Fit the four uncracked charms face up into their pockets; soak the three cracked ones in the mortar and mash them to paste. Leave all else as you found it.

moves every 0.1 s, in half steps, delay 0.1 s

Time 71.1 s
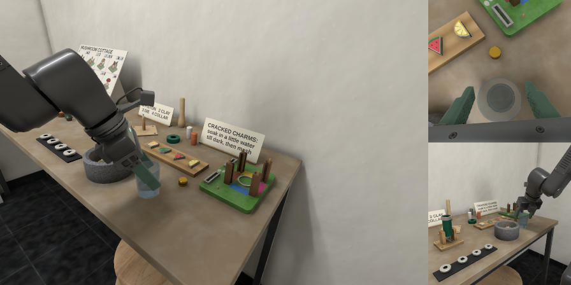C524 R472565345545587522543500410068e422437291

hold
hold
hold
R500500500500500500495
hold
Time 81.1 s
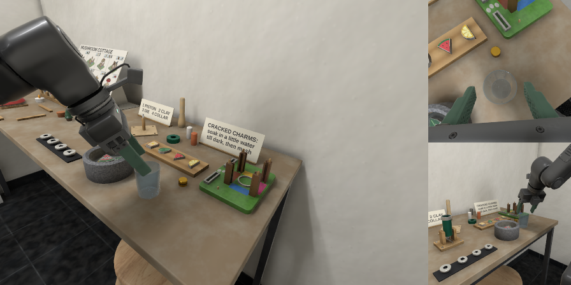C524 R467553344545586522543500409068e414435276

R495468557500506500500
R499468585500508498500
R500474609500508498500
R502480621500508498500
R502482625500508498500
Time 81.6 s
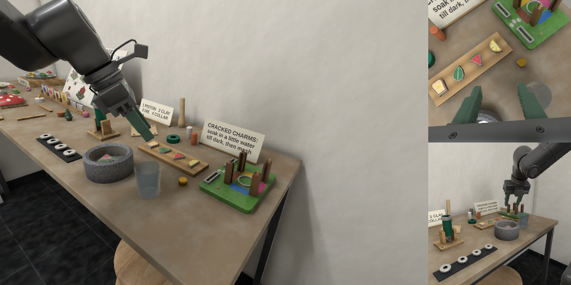C524 R466545367548586518537500407050e416437290

R502484625501508496500
R504486623501508496500
R504488623502508498500
R502486623502508498500
R502486623503508496500
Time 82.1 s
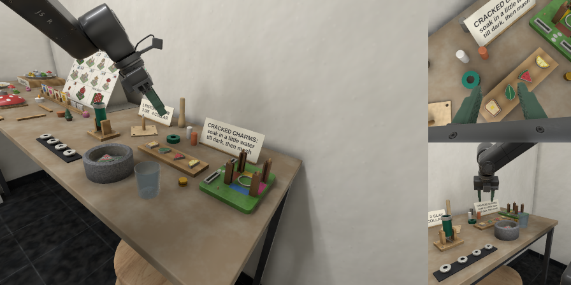C524 R467542401551585515529499404050e417445316

R504486623503508496500
R504486623502508498500
R502486623502506498500
R502488621504506497500
R504494610503508496500
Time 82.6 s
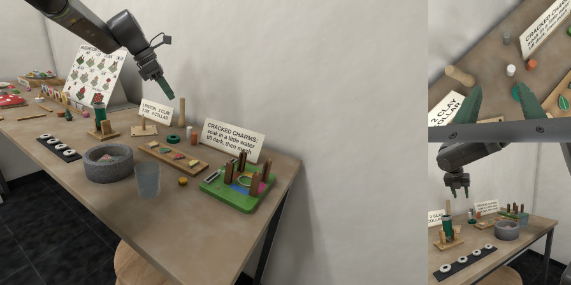C524 R467539434554583512522499402050e417461342

R509502596
R511512567502504498500
R513516539502504498500
R508510517
hold
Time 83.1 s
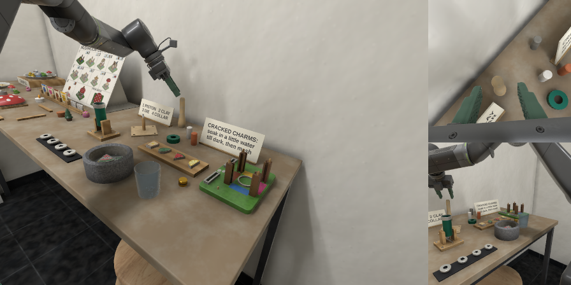C524 R470542450556582509518499402050e418476357

hold
R501498496502500500500
hold
hold
R500498498
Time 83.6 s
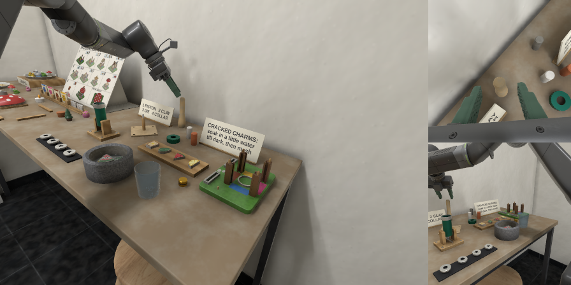C524 R470542450557582510518500402050e418475356

hold
hold
R499496496
hold
hold
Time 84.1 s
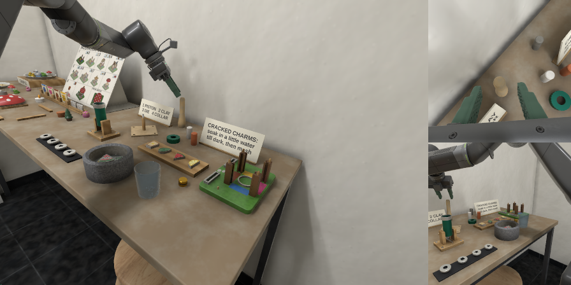C524 R470542450557582510518500402050e418475356

hold
R514528500
R527560503
R535580503
R533576504
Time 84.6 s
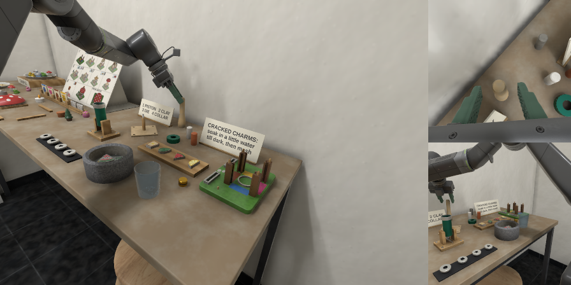C524 R474552451557582510518500402050e421479359

R524556501
R514532500
R506512497
R502502498
hold
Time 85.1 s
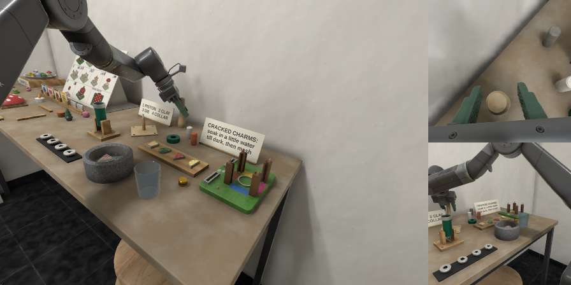C524 R478561451557582510518500402050e423483362

R500496498500500500460
R500498498500500500460
R500498498500500500460
hold
R500498498500500500478
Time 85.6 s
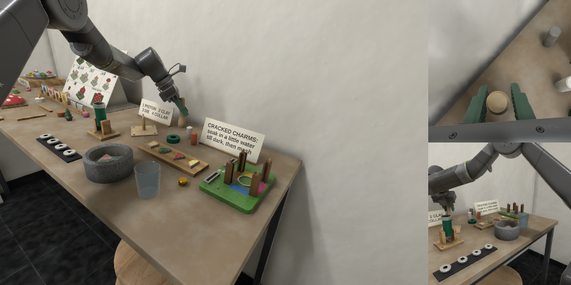C524 R478561452557582510518500402020e423483362

hold
hold
hold
hold
hold
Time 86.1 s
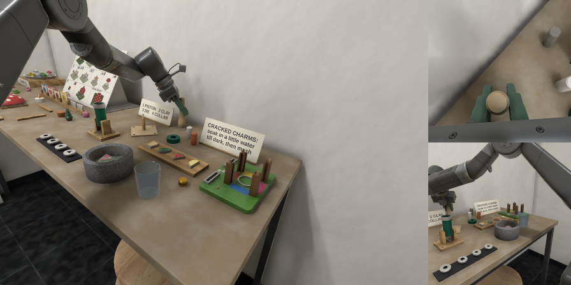C524 R478561452557582510518500402020e423484362

R502484498
R501468496
R499444494
R496430488500498500500
R489420475500492500500
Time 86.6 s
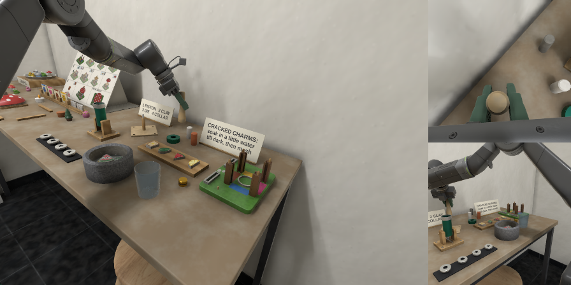C524 R477551451557582510518500402020e422479359

R482422456500488500500
R468442428500484502500
R457468405500478502500
R451486391500476500500
R451496385500476500500
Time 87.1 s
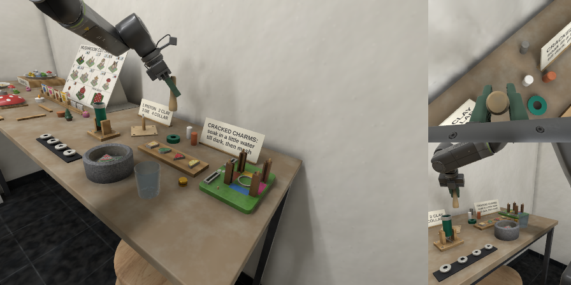C524 R468539431554582520535500406020e418457337

R449500386500476500500
R448500384500476500500
R448500384498476502500
R448500384498476502500
R449500386498476500500
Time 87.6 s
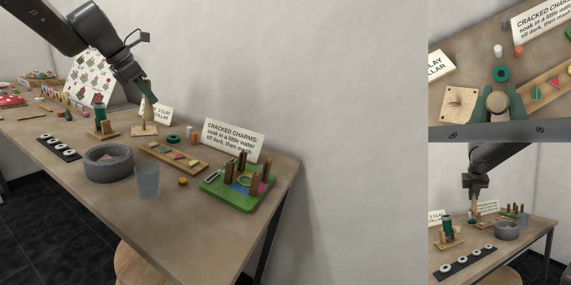C524 R455539401548582532555500416020e414441307

R447500386498476500500
R449500386498476500500
R448500384500476500500
R448500382500474502500
R446502384498474502500
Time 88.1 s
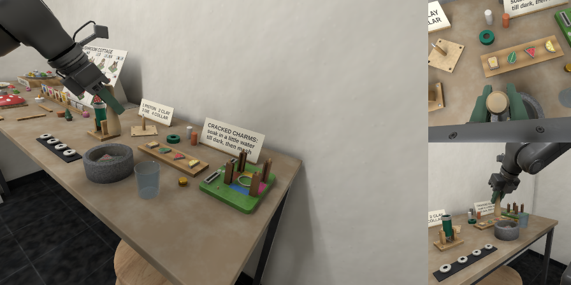C524 R440539371540581542573500431020e413435274

R452508395498478500500
R458516411498482500500
R472526439498488500500
R483528466498492500500
R492520487
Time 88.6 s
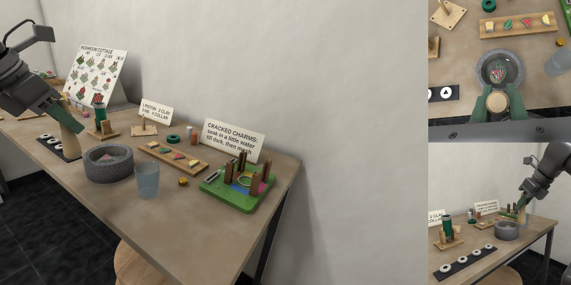C524 R431544350533582547582500443020e418437254

hold
hold
hold
hold
hold
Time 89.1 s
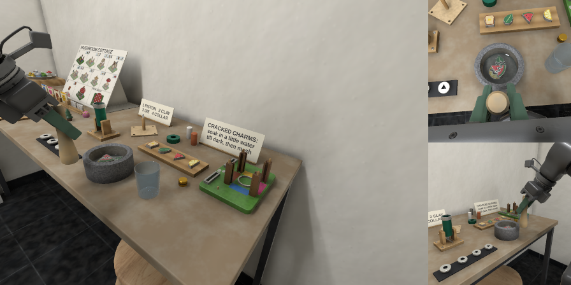C524 R431545350533582547582500443020e418437254

R503500504
hold
hold
hold
hold
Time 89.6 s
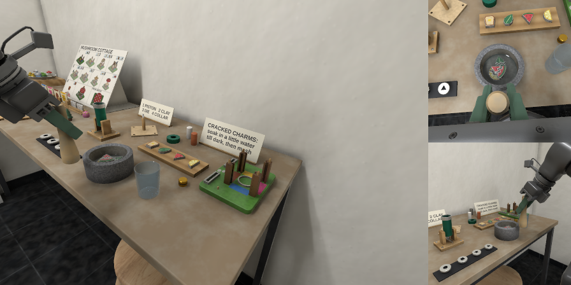C524 R431545350533582547582500443020e417437255

hold
hold
hold
hold
hold
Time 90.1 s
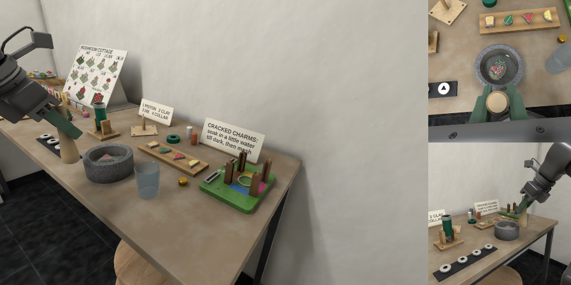C524 R431545350533582547582500443020e417437255

hold
hold
hold
hold
hold
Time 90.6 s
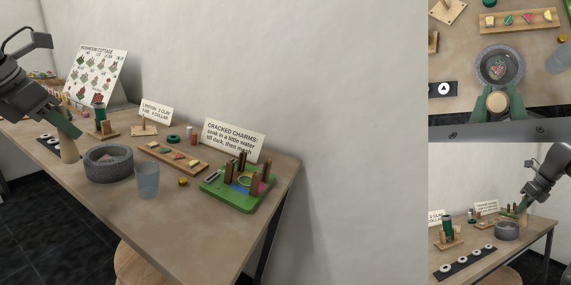C524 R431545350533582547582500443020e417437255

hold
hold
hold
hold
hold
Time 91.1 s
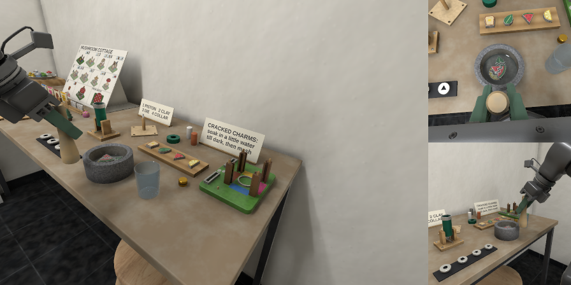C524 R431545350533582547582500443020e417437255

hold
hold
hold
hold
hold
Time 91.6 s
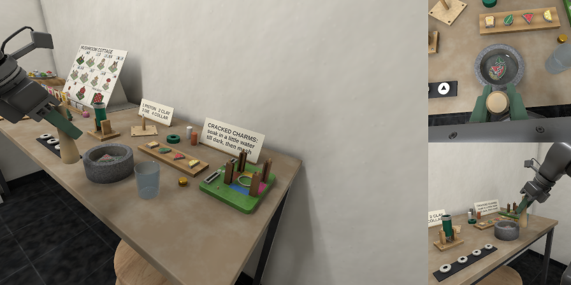C524 R431545350533582547582500443020e417437255

hold
hold
hold
hold
hold
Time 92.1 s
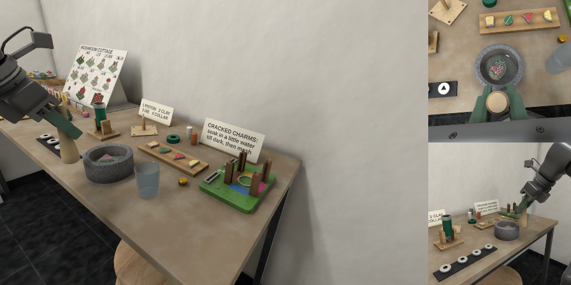C524 R431545350533582547582500443020e417437255

hold
hold
hold
hold
hold
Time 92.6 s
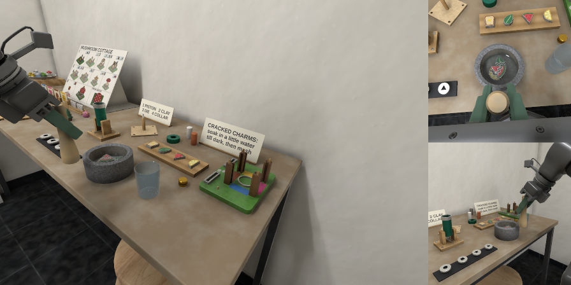C524 R431545350533582547582500443020e417437255

hold
hold
hold
hold
hold
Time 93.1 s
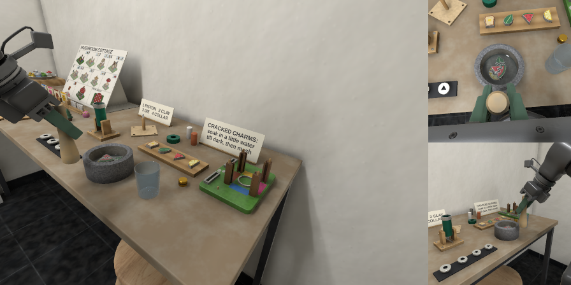C524 R431545350533582547582500443020e417437255

hold
hold
hold
hold
hold
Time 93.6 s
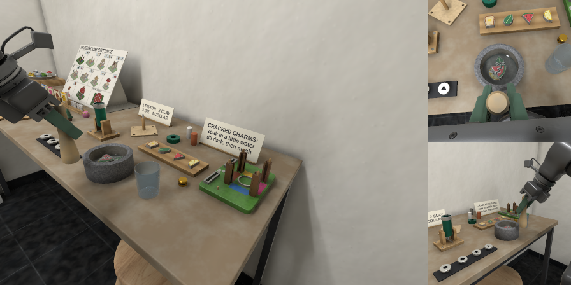C524 R431545350533582547582500443020e417437255

hold
hold
hold
hold
hold
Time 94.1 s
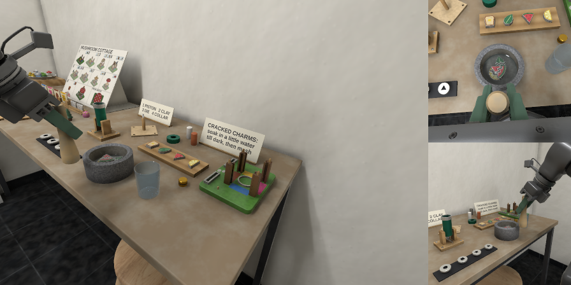C524 R431545350533582547582500443020e417437255

hold
hold
hold
hold
hold
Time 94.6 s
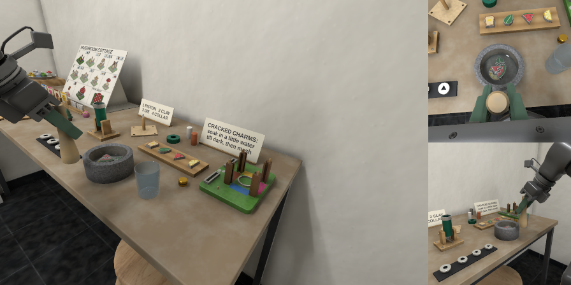C524 R431545350533582547582500443020e417437255

hold
hold
hold
hold
hold
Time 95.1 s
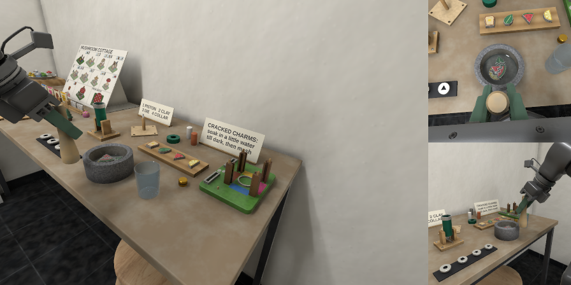C524 R431545350533582547582500443020e417437255

hold
hold
hold
hold
hold
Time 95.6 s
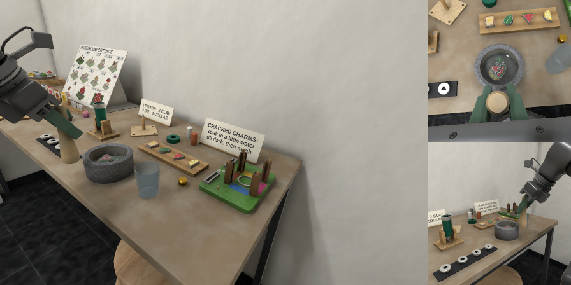C524 R431545350533582547582500443020e417437255

hold
hold
hold
hold
hold
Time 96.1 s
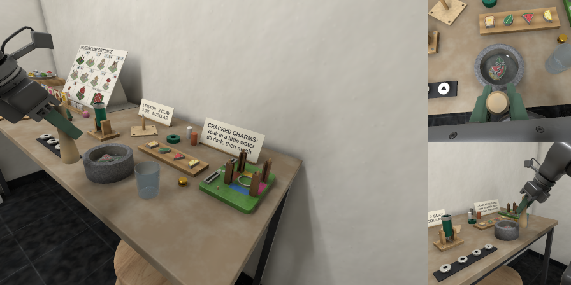C524 R431545350533582547582500443020e417437255

hold
hold
hold
hold
hold
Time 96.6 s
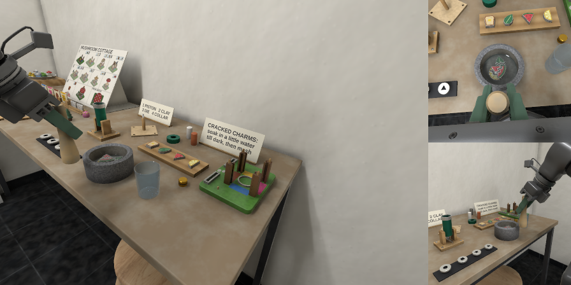C524 R431545350533582547582500443020e417437255

hold
hold
hold
hold
hold
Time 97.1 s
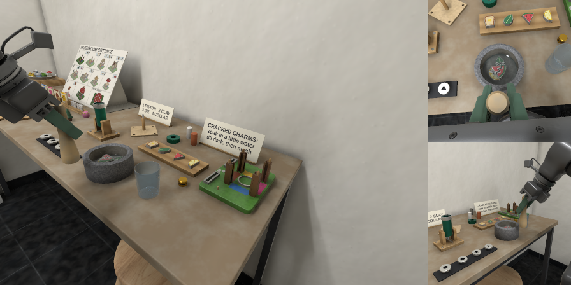C524 R431545350533582547582500443020e417437255

hold
hold
hold
hold
hold
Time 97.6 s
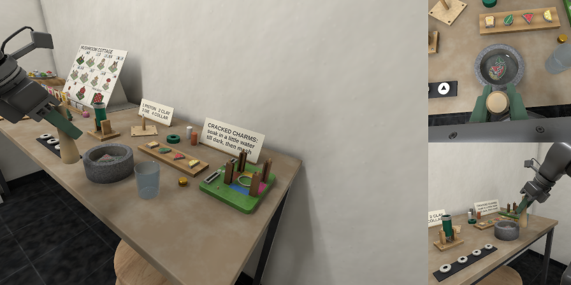C524 R431545350533582547582500443020e417437255

hold
hold
hold
hold
hold
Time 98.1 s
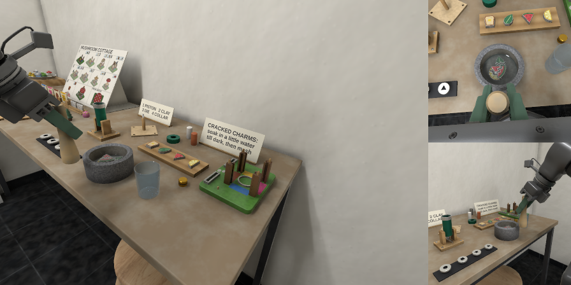C524 R431545350533582547582500443020e417437255

hold
hold
hold
hold
hold
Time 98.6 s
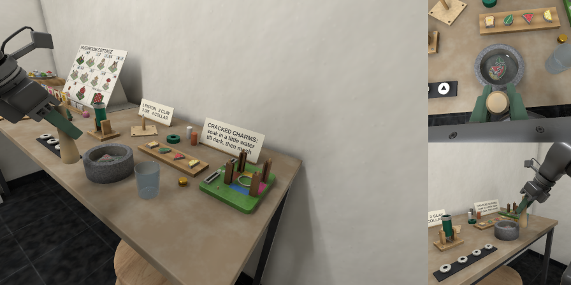C524 R431545350533582547582500443020e417437255

hold
hold
hold
hold
hold
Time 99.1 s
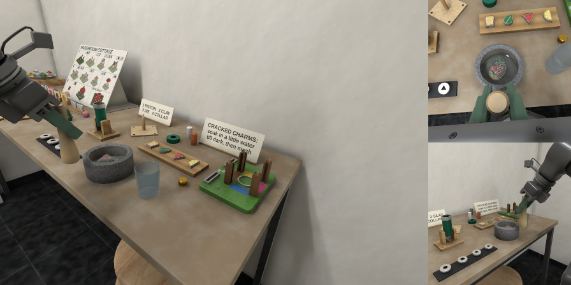C524 R431545350533582547582500443020e417437255

hold
hold
hold
hold
hold
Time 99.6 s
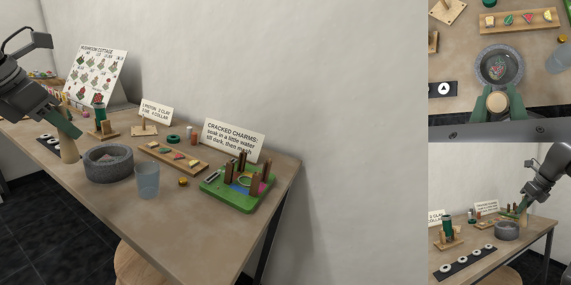C524 R431545350533582547582500443020e417437255

hold
hold
hold
hold
hold
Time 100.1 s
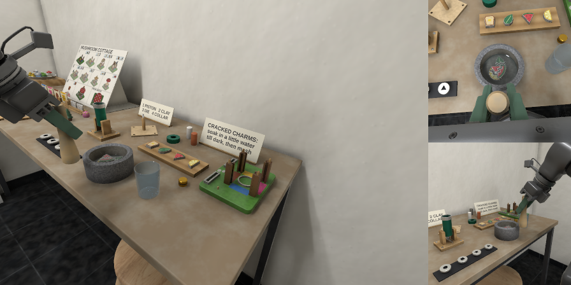C524 R431545350533582547582500443020e417437255

hold
hold
hold
hold
hold
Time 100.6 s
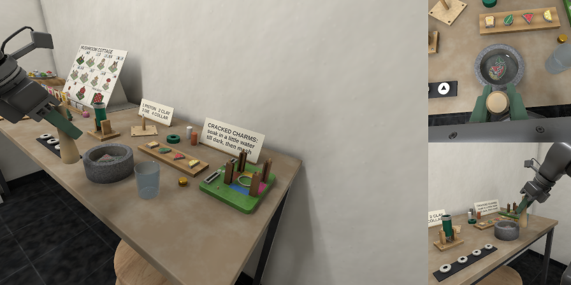C524 R431545350533582547582500443020e417437255

hold
hold
hold
hold
hold
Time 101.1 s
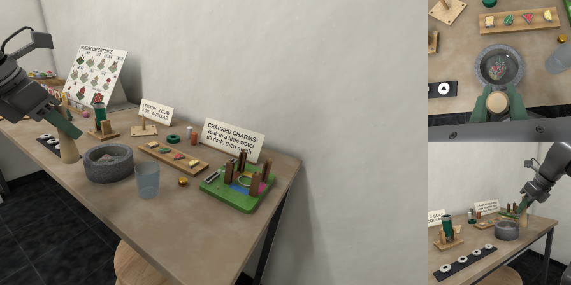C524 R431545350533582547582500443020e417437255

hold
hold
hold
hold
hold
